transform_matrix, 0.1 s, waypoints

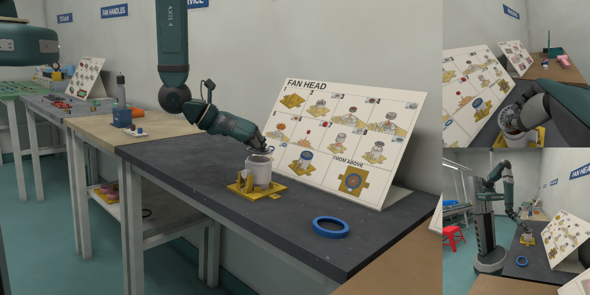R 625 -99 117, 66 39 -64, 51 -86 1, 4, tips 16 33 124, 16 60 125, 7 45 63. Base. Camera 321 -860 343, 26 93 -27, 97 -26 4
matrix: 0.545 0.514 0.663 0.625 0.332 -0.858 0.392 -0.099 0.770 0.007 -0.638 0.117; gripper: 0.004; thumb: 0.016 0.033 0.124; index: 0.016 0.060 0.125; middle: 0.007 0.045 0.063
base: 0.000 0.000 0.000

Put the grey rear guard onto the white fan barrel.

matrix: 0.545 0.515 0.662 0.625 0.333 -0.857 0.393 -0.101 0.770 0.007 -0.638 0.116; gripper: 0.000; thumb: 0.017 0.038 0.123; index: 0.017 0.056 0.124; middle: 0.007 0.044 0.065
base: 0.000 0.000 0.001
